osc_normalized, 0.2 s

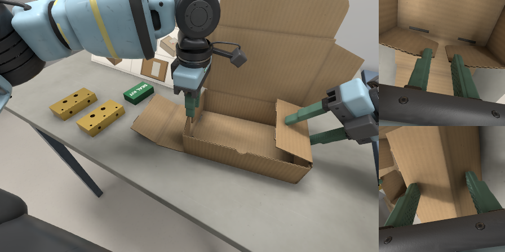R 536 -117 82, 9 62 -78, 1 -78 -62, 64. L 535 128 79, 0 1 -100, -100 0 0, 28. Base. Head 19 47. Camera 211 26 374, 65 22 -73, 32 -95 0

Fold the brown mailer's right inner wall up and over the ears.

[0.012, 0.004, -0.076, -0.196, -0.099, -0.072, 0.05, 0.000, 0.000, 0.000, 0.000, 0.000, 0.000, 0.45, 0.000, 0.000, 0.000, 0.000, 0.000]
